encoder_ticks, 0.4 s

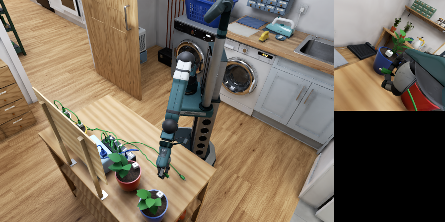R joints -79 37 90 0 15, 173 702 106, -10 32 -94, 39 88 26, 3, tips 18 33 106, 18 58 108, 7 43 65. Torso joints 517. Base. Camera 170 1245 1038, 1 -73 -69, -100 -6 4
1150,2465,3070,2050,2222,3,18,33,106,18,58,108,7,43,65,517,0,0,2048

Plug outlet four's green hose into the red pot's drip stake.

1160,2426,3060,2080,2016,0,18,36,105,19,54,105,7,44,64,517,0,0,2048
